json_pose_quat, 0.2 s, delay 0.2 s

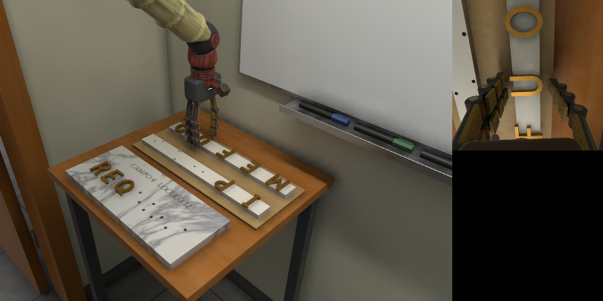R 827 -76 45, 0 0 -100, 96 -27 0, 63. Camera 16 -576 633, 73 38 -56, 48 -88 2
{"arm": {"position": [0.827, -0.076, 0.045], "rotation": [0.000, 0.796, 0.606, -0.001], "gripper": 0.063}}

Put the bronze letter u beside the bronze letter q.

{"arm": {"position": [0.827, -0.076, 0.044], "gripper": 0.036}}
